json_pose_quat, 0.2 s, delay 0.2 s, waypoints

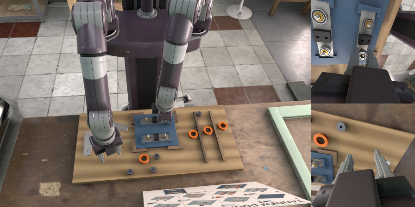R 524 -177 86, 0 1 -100, 39 -92 -1, 52. L 358 33 58, -23 0 -97, -97 1 23, 20. Base. Camera 938 -75 899, -61 8 -79, 10 100 3
{"right": {"position": [0.524, -0.177, 0.086], "rotation": [0.003, -0.980, -0.198, -0.001], "gripper": 0.052}, "left": {"position": [0.358, 0.033, 0.058], "rotation": [0.080, 0.700, -0.705, -0.083], "gripper": 0.020}, "base": [0.000, 0.000, 0.000]}

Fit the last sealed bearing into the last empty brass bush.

{"right": {"position": [0.524, -0.177, 0.087]}, "left": {"position": [0.353, 0.033, 0.058], "rotation": [0.014, 0.705, -0.709, -0.018], "gripper": 0.000}}
